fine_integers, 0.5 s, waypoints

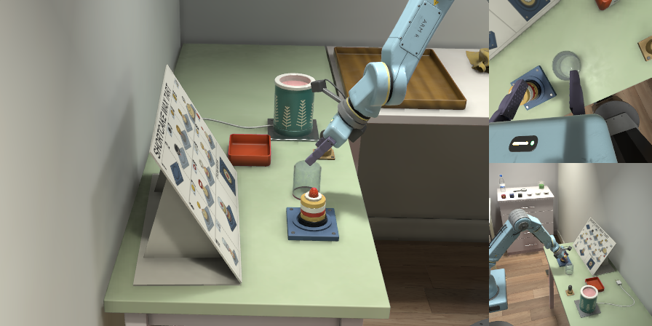R 614 73 121, 58 -19 -79, -32 -95 0, 72. Camera 753 1462 782, 1 -89 -46, -100 -2 1
61371,7267,12119,28401,-4606,9712,7199

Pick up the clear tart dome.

61499,5073,10010,28438,-4603,9583,7200
